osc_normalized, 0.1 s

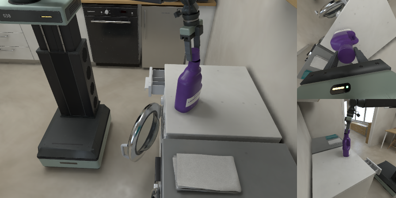R 299 834 1156, 6 20 -98, -80 59 7, 56. Camera 1145 663 1656, -73 -3 -68, -4 100 1

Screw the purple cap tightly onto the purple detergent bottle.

[0.000, 0.000, -0.007, 0.000, 0.000, 0.000, 0.16]
